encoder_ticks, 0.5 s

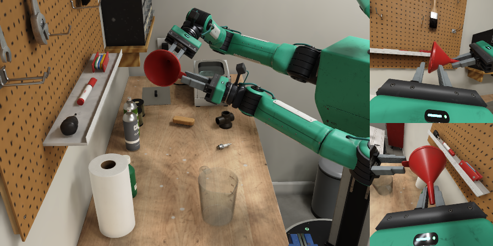R joints 126 93 -94 118 -93 54 -18, 551 -473 412, 89 21 -40, 41 -74 53, 17. L joints 87 -7 -83 85 -24 -33 -82, 586 -356 402, 50 -82 29, -84 -54 -9, 34. Torso joints 637. Camera 1367 448 906, -59 -62 -51, -71 70 -3
3476,3106,984,3392,986,2667,1841,17,3036,1974,1108,3014,1777,1675,1110,34,637

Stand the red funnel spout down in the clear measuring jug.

3476,3107,984,3392,986,2667,1841,0,3038,1969,1109,3005,1778,1678,1111,0,637
